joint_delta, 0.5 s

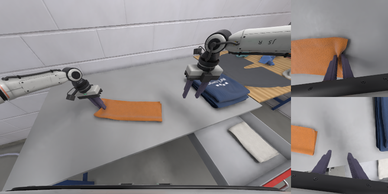R joints 117 40 -124 93 -70 74 44, 498 -239 953, 0 0 -100, 0 -100 0, 56. L joints 83 50 -100 80 100 -68 24, 518 277 816, -1 -22 -98, 5 97 -22, 14. Torso joints 360. Base. Head 0 48. Camera 148 0 1328, 67 0 -74, 0 -100 0

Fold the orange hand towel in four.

R499499500498501501499500 L492498505497509504495493 B500500500
